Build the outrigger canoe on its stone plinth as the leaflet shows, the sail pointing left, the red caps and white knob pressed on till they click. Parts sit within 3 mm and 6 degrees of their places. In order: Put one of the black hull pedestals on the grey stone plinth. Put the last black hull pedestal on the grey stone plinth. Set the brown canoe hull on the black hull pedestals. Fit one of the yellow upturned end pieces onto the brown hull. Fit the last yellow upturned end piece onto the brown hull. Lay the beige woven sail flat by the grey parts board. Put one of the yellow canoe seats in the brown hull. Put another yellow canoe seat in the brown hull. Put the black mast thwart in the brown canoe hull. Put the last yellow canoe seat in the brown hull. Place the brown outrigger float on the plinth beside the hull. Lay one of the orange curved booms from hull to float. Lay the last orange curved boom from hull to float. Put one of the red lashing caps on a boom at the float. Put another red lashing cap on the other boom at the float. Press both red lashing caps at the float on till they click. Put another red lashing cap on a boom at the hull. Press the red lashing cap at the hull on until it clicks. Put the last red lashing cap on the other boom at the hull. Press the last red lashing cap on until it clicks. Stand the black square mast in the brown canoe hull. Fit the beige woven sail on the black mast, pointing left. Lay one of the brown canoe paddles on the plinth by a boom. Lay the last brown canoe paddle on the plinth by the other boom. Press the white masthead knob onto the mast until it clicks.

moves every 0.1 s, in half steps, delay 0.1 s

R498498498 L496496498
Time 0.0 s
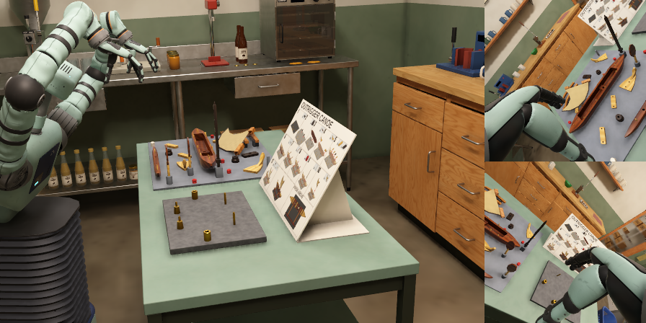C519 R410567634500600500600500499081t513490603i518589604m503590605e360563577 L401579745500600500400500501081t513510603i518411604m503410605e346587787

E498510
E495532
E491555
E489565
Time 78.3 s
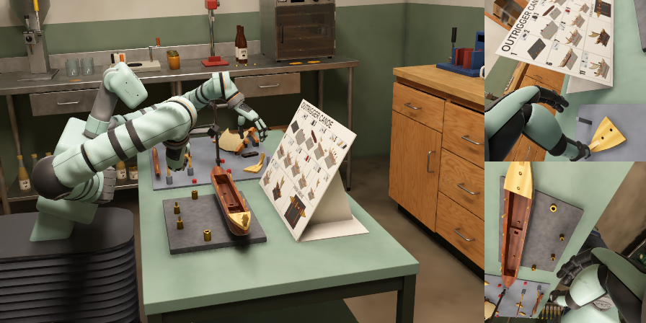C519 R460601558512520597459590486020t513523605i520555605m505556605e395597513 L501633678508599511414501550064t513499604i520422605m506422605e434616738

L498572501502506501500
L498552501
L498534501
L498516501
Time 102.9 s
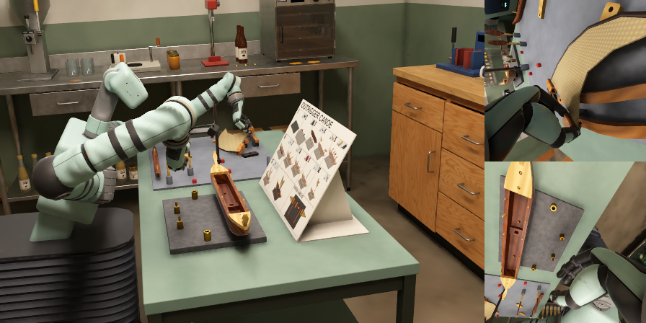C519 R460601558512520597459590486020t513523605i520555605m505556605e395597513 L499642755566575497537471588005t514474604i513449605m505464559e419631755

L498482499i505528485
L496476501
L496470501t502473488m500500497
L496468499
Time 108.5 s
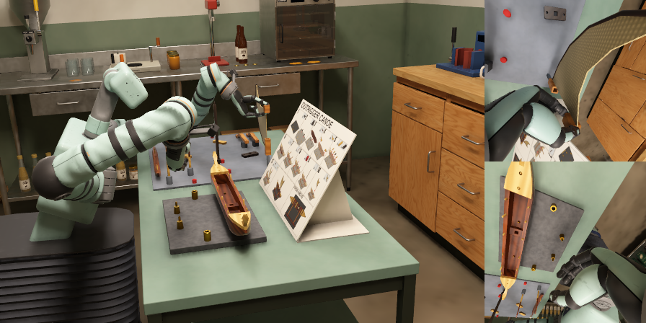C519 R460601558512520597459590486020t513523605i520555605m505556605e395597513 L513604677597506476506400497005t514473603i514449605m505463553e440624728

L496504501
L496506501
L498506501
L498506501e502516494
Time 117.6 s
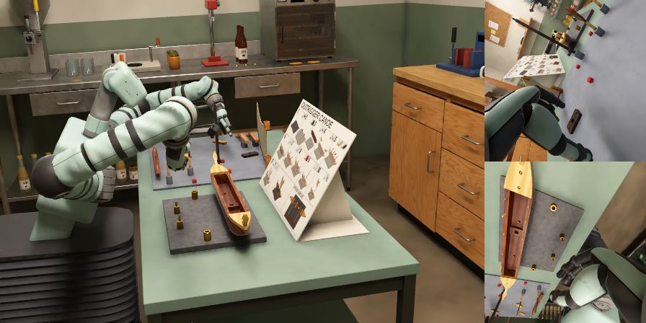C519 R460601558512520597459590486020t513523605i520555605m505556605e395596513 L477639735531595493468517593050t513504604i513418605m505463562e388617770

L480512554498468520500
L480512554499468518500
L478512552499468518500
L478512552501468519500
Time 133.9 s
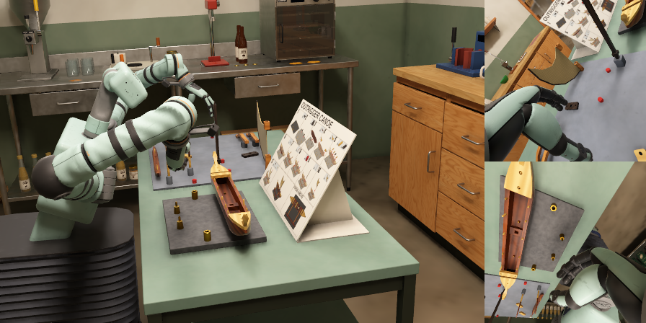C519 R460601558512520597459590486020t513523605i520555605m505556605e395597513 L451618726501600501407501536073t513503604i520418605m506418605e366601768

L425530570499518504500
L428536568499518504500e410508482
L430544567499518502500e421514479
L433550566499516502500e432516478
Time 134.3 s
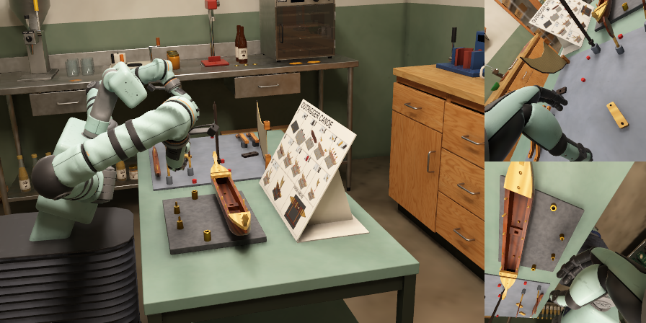C519 R460601558512520597459590486020t513523605i520555605m505556605e395597513 L437625740500600501412500547073t513503604i520418605m506418605e348602765

L436556562499516502500e444516479
L444558554499514502500e458516486
L458556544499510502500
L474548530499508502500
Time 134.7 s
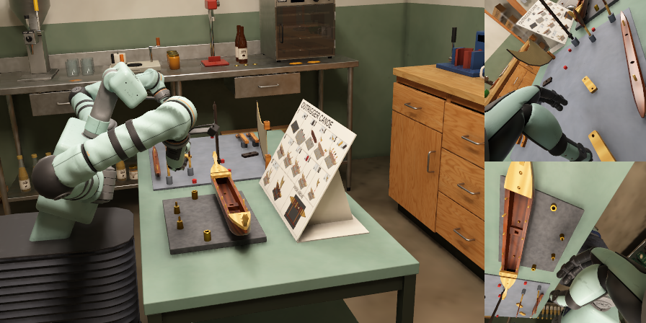C519 R460601558512520597459590486020t513523605i520555605m505556605e395596513 L422639754501600500418501558073t513503604i520418605m506418605e332606759

L490538512
L498524501
hold
hold
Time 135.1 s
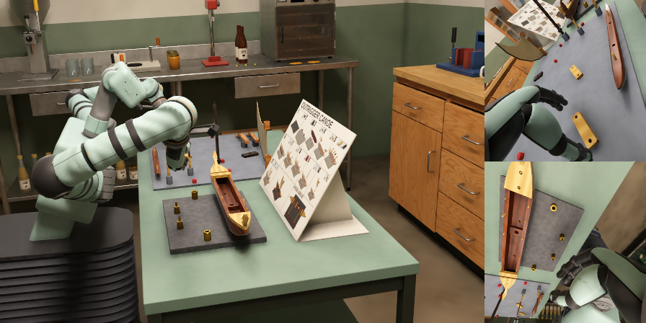C519 R460601558512520597459590486020t513523605i520555605m505556605e395597513 L420647757500600499420500560073t513503604i520418605m506418605e332607759

hold
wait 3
L498498499
L499498498
hold
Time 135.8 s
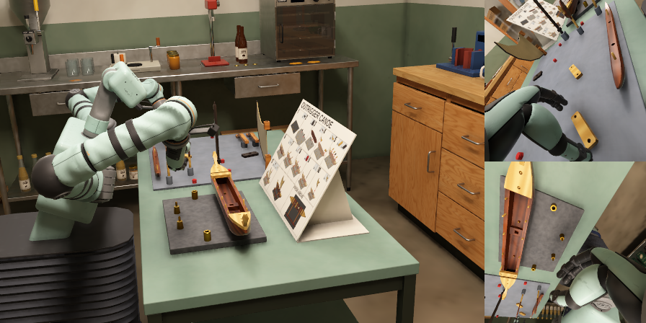C519 R460601558512520597459590486020t513523605i520555605m505556605e395597513 L420647757500600500420500560073t513503604i520418605m506418605e332607759

hold
hold
L498510499
L498524499502502499500
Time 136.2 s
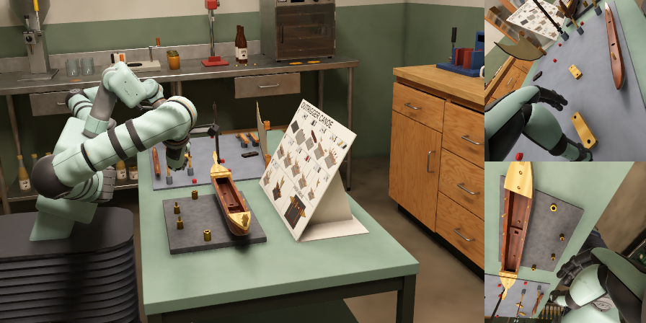C519 R460601558512520597459590486020t513523605i520555605m505556605e395597513 L420647756500600500420500560073t513503604i520418605m506418605e332607759

L498526499
L498522499
L498516499
L498510499
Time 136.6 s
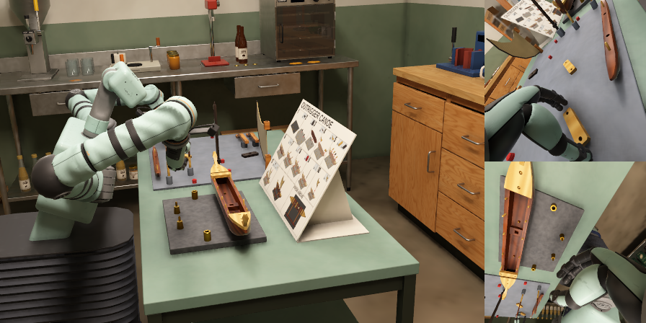C519 R460601558512520597459590486020t513523605i520555605m505556605e395597513 L420653756500600501421500561073t513503604i520418605m506418605e332607759

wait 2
Lt500496500i500503500m500503500
Lt500494500i500505500m500505500
Lt500494500i500505500
Lt500494500i500505500m500505500
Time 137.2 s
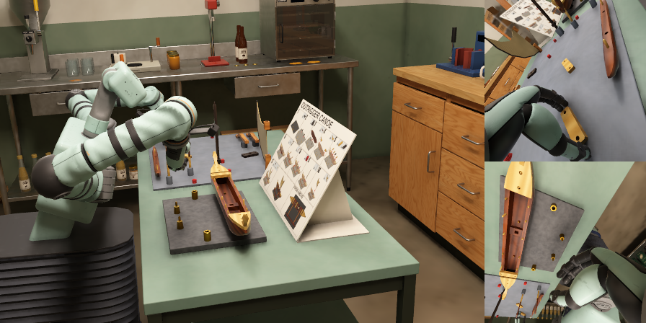C519 R460601558512520597459590486020t513523605i520555605m505556605e395597513 L420654756500600501421500561062t513498604i520423605m506422605e332608759

Lt500494500i500505500m500505500
Lt500494500i500505500m500505500
Lt500499500i500501500m500505500
Lt500496500i500502500m500501500
Lt500491500i500504500m500503500
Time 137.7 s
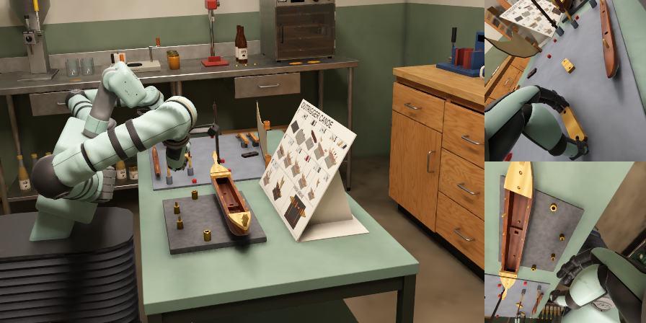C519 R460601558512520597459590486020t513523605i520555605m505556605e395597513 L420654756500600501421500561057t513496604i520425605m506426605e332608759

Lt500487500i500506501m500504500
hold
L499492502t501488499i500507500m500506499
L499486502
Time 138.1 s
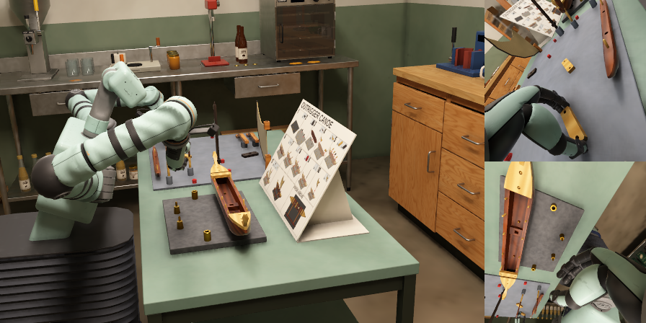C519 R460601558512520597459590486020t513523605i520555605m505556605e395597513 L420654756500600501421500561056t513494604i520426606m506425605e332608759

L498480499
L497476497
L498476499
L498480499
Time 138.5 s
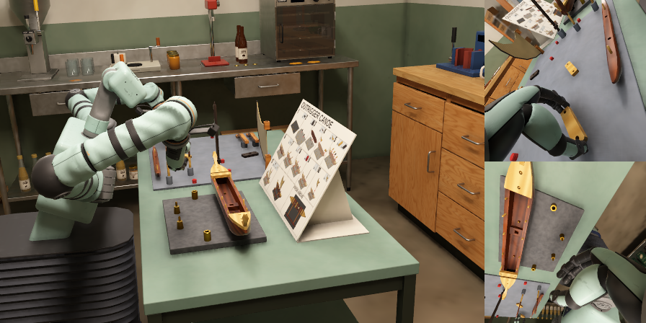C519 R460601558512520597459590486020t513523605i520555605m505556605e395597513 L420649756500600501420500561055t513494604i520426605m506426605e332607759

L498486499
hold
hold
hold
L498484499t501489500i499505500m499505500e505506504
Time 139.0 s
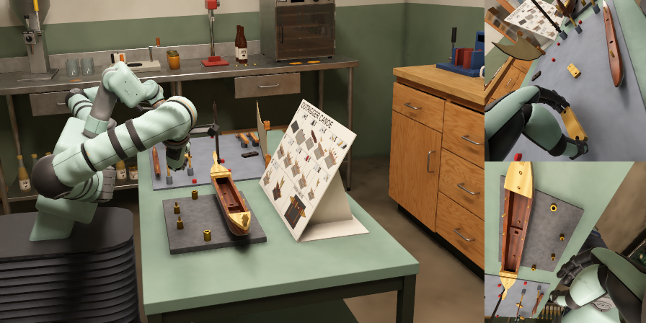C519 R460601558512520597459590486020t513523605i520555605m505556605e395597513 L420648756500600501421500561055t513494604i520426605m506426605e332607759

L498470499t501490500m499504500
L498462499
L498460499t501491500i500504500
L498468499m500503500
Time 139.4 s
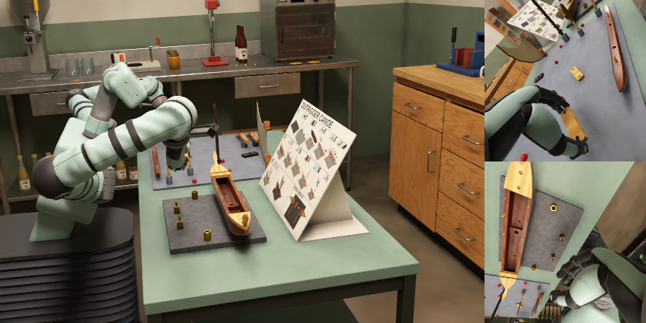C519 R460601558512520597459590486020t513523605i520555605m505556605e395597513 L420642756500600501421500561056t513494604i520426605m505426605e332607759

L498478499t500492500
L500486500
hold
hold
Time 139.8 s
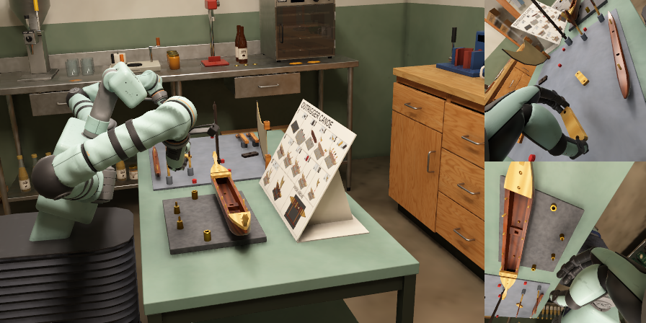C519 R460601558512520597459590486020t513523605i520555605m505556605e395597513 L421638756500600501420500561056t513494604i520426605m505426605e333606759

hold
B500497500
B498489500
L497496497 B496479500
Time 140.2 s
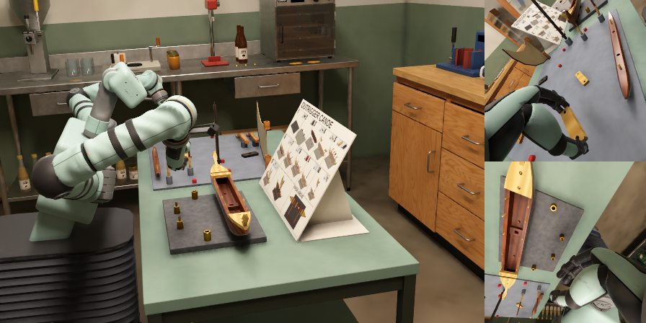C519 R460601557512521597459590486020t513523605i520555605m505556605e395597511 L421639755500600500421500561056t513494604i520426605m505426605e333606757

B495467501
L498492491 B493457501
B492449501
B491443501
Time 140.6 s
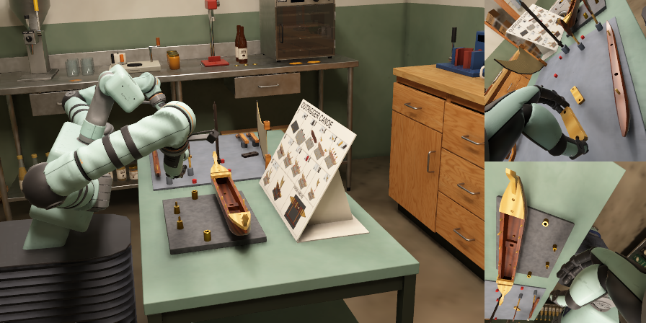C519 R461601541511520597459590486020t513523605i520555605m505556605e396597499 L421638739500600501420500561056t513494604i520426605m505426605e333606745

B490439501
B490437501
B490436501
B490438501
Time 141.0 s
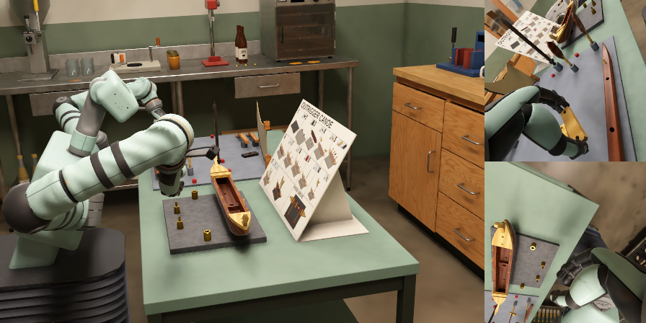C519 R462601514511520597459590486020t513523605i520555605m505556605e398597472 L422638712500600501420500560056t513494604i520426605m505426605e334606718

B491443501
B492450501
B493458501
B495468500
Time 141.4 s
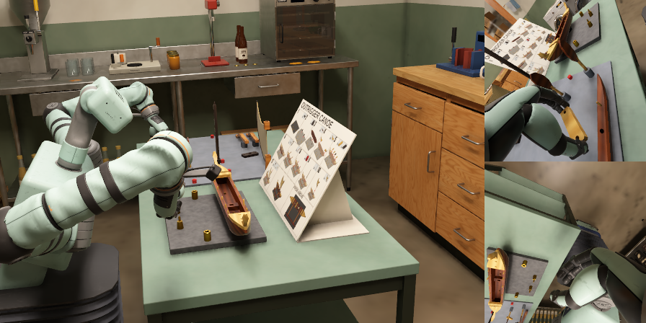C519 R464601489511520597459590486020t513523605i520555605m505556605e399597447 L423638688500600501420499560056t513494604i520426605m505426605e335606693

B497479500
B498490500
hold
hold
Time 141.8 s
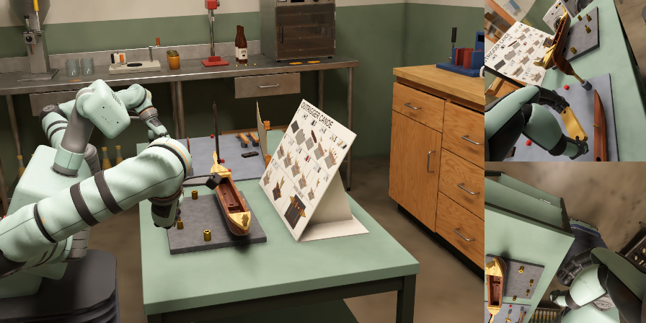C519 R465601482511520597459590486020t513523605i520555605m505556605e400597437 L423638680500600501420499560056t513494604i520426605m505426605e335606682

hold
hold
L501474496500496500500
L506448494500492500500
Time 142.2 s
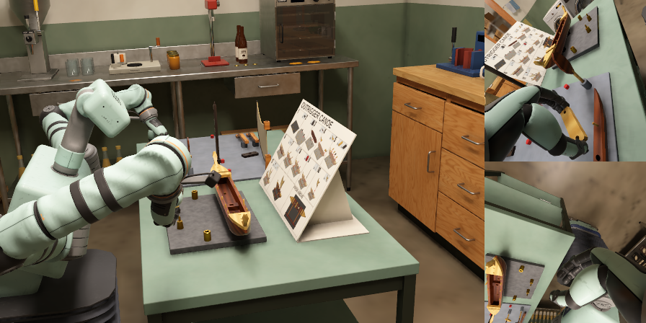C519 R464601482511520597459590486020t513523605i520555605m505556605e400597437 L423638680500600501420500560056t513494604i520426605m505426605e335606682

L520428483500490500500
L535418469498486499500
L550426453498484499500
L560440439500484500500
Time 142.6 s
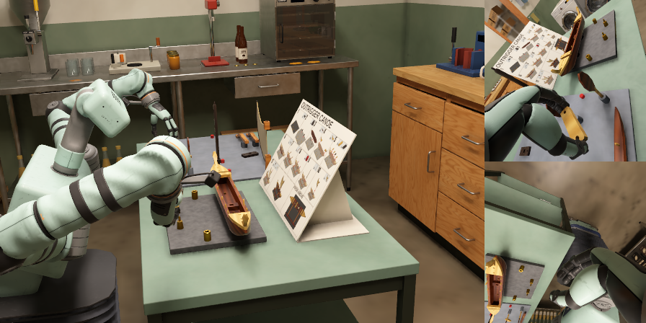C519 R464601482511520597459590486020t513523605i520555605m505556605e400597437 L429622675500600500415500552056t513494604i520426605m505426605e340602684

L565456430501484498500
L567468424499484498500
L564476419499484498500
L562482414499484498500
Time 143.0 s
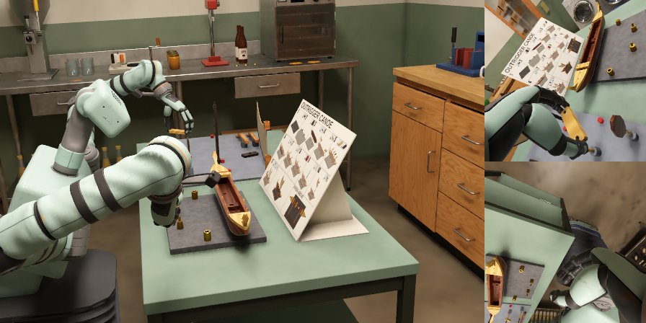C519 R464601482511520597459590486020t513523605i520555605m505556605e400597437 L444614660499600501409499541056t513494604i520426605m505426605e357600690

L560486412499486498500e619510509
L559490409499486498500e621504495
L555492408499484498500
L553496408499484498500
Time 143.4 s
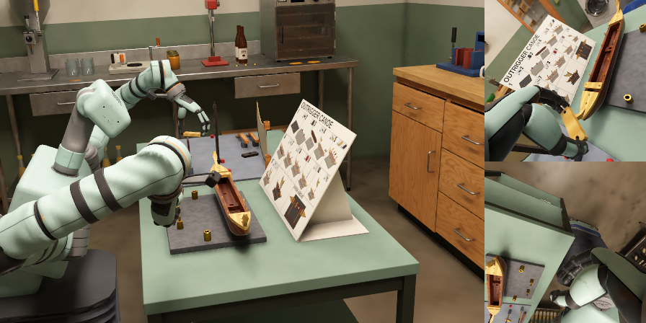C519 R464601482511520597459590486020t513523605i520555605m505556605e400597437 L458611641500600500405499530056t513494604i520426605m505426605e383601692

L550496406498484499500
L548496406498484499500
L546498405499486498500
L544500405499486498500
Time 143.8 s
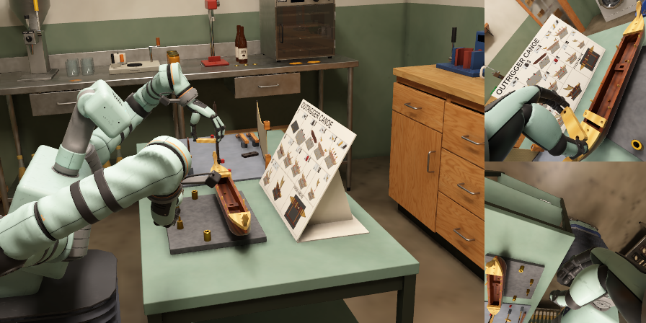C519 R464601482511520597459590486020t513523605i520555605m505556605e400597437 L471611618499600500401499517056t513494604i520426605m505426605e411596680

L542500404499484498500
L541500402499484498500
L537500400499484498500
L534502402501484498500
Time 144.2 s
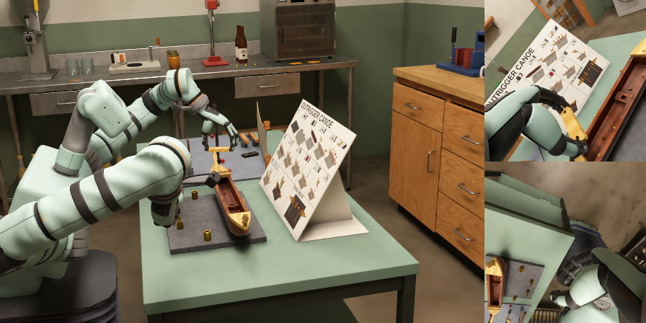C519 R464601482511520597459590486020t513523605i520555605m505556605e400597437 L480611596500600499400500505056t513494604i520426605m505426605e427590662

L530506401501486498500
L529510400499486498500
L524516401498484499500
L520522401498484499500
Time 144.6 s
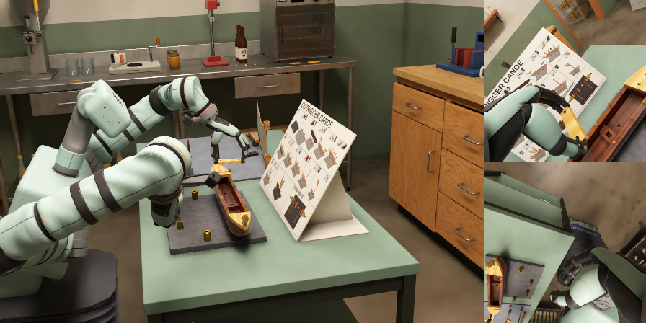C519 R464601482511520597459590486020t513523605i520555605m505556605e400597437 L487613576500600499400499494056t513494604i520426605m505426605e434586646

L514532406499484498500
L509546415499486498500
L504556439499488498500e522530436
L502560465499490498500
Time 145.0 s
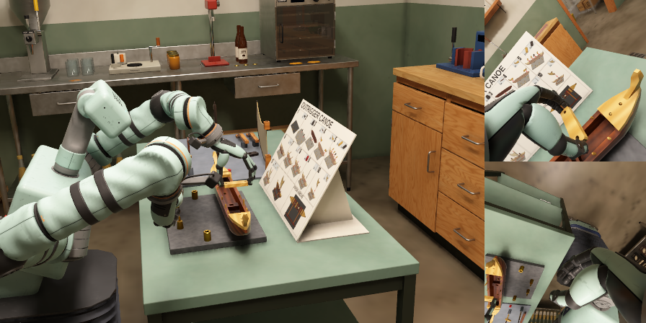C519 R464601482511520597459590486020t513523605i520555605m505556605e400597437 L490624555500600499402500482056t513494604i520426605m505426605e440587621

L500550487499494498500
L498536499
L498516501
hold
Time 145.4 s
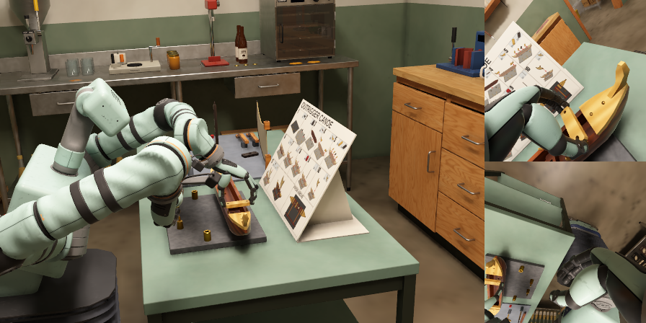C519 R464601482511520597459590486020t513523605i520555605m505556605e399596437 L491632553501600499402500479056t513494604i520426605m505426605e442591620

hold
hold
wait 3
L497496503
hold
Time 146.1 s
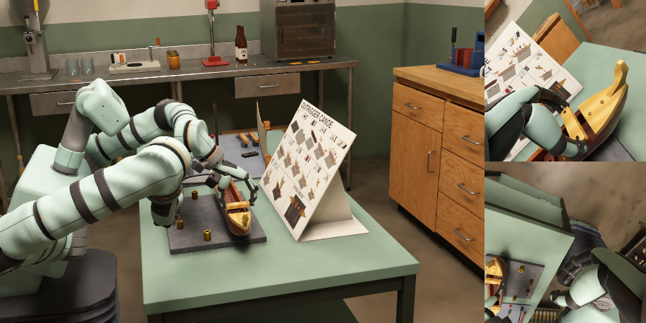C519 R464601482511520597459590486020t513523605i520555605m505556605e399596437 L490632553501600499402500479056t513494604i520426605m505426605e442591620

hold
hold
L496500501504500501500
L495502503506502502500
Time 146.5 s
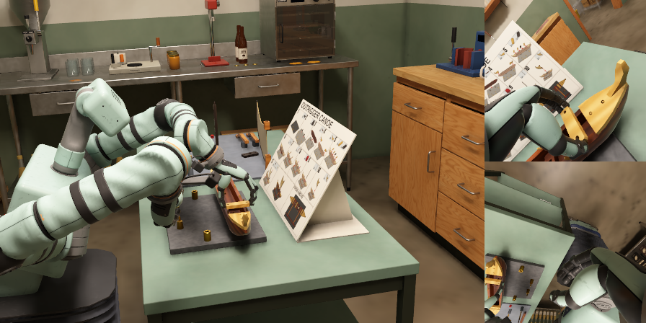C519 R464601482511520597459590486020t513523605i520555605m505556605e399596437 L490632553501600499402500479056t513494604i520426605m505426605e442591620

L497504503504502501500
L498506501502500501500t499492500i499504500m501503500
L498506501
L498506501
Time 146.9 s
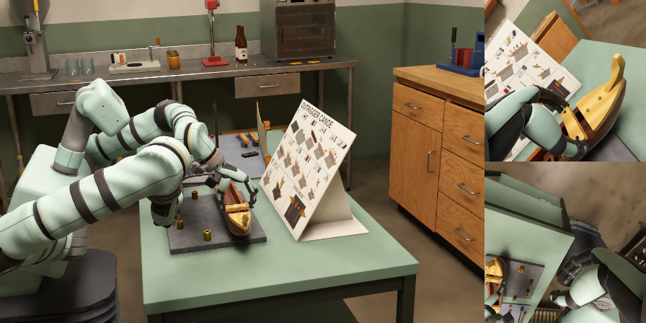C519 R464601482511520597459590486020t513523605i520555605m505556605e399596437 L490634553499600502402500480056t512494604i520426605m506425605e442591619

L498508501
L498508501
hold
hold
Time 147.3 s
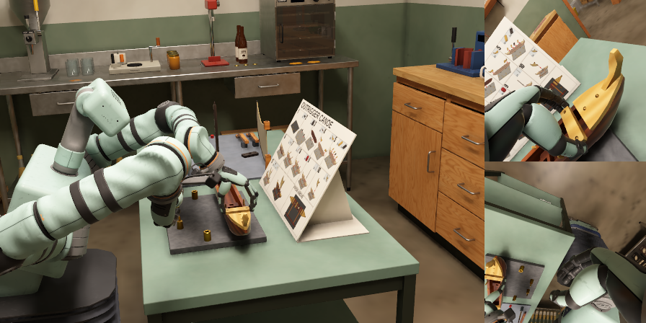C519 R464601482511520597459590486020t513523605i520555605m505556605e399596437 L490636553500600502402500480056t512494604i519426605m506425605e443593619

Lt501494500i499503500m500503500
Lt500498500i500501500m500501500
Lt500501500i500499500m500499500
Lt500501500i500499500
Lt500502500i500498500m500498500
Lt500502500i500497500m500497500
Lt500506500i500494500m500494500
Li500496500m500496500
Lt501504500m499498500
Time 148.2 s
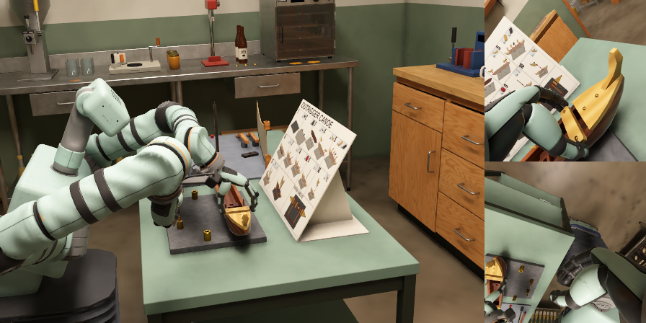C519 R464601482511520597459590486020t513523605i520555605m505556605e399596437 L490637553499600502402500480064t512498604i519421605m506421605e443593619

hold
L498494501
L498482501
L498464506t500501500i500499500m500499500
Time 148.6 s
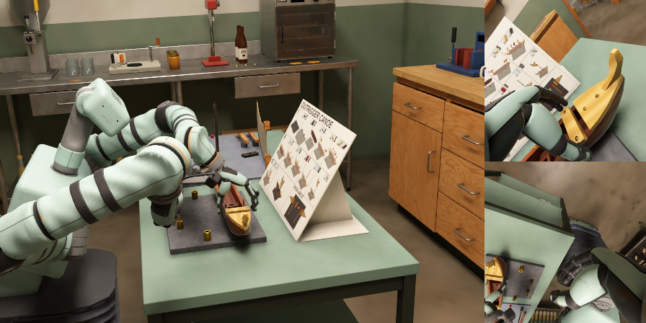C519 R464601482511520597459590486020t513523605i520555605m505556605e399596437 L490636553499600502402500480070t513502604i520419605m505419605e443593619

L502444521500498500500
L504432541500496500500t500501500
L503432564
L500436582500498500500
